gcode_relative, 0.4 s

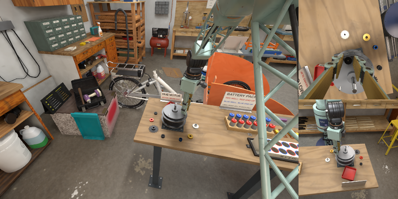R 770 260 147, 0 0 -100, -97 23 0, 35. Base. Camera 61 241 732, 74 29 -60, 36 -93 0

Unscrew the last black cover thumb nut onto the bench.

G91 G1 X0.0 Y-0.3 Z0.1 A0.0 B0.0 C-0.5 S0.0
